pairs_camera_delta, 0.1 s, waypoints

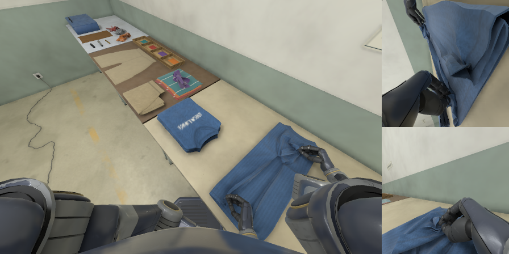R 592 127 689, -54 -20 82, 47 -88 10, 0, tips 12 47 121, 23 52 125, 3 55 126, -12 47 122, -28 49 109. L 171 331 568, -53 -16 83, -76 52 -38, 0, tips 16 -46 122, 22 -56 127, 7 -46 124, -13 -47 121, -28 -49 109. Base. Head 0 54. Camera 1482, 0 -58 -81

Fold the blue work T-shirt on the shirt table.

R: position x=+0 y=+4 z=+5 rotation rx=+0.1 ry=+0.1 rz=+0.0 thumb thumb_x=+8 thumb_y=+27 thumb_z=-16 index index_x=-4 index_y=-19 index_z=-9 middle middle_x=+2 middle_y=-13 middle_z=-7 ring ring_x=+0 ring_y=+0 ring_z=+0 little little_x=+0 little_y=+0 little_z=+0 | L: position x=+0 y=+2 z=+2 rotation rx=+0.0 ry=-0.1 rz=+0.2 thumb thumb_x=+4 thumb_y=-28 thumb_z=-17 index index_x=-3 index_y=+25 index_z=-12 middle middle_x=-2 middle_y=+6 middle_z=-3 ring ring_x=+0 ring_y=-1 ring_z=+0 little little_x=+0 little_y=-1 little_z=+0 | base forward=+0 left=+0 turn_left=+0.0 | head pan=+1.0 tilt=-0.1
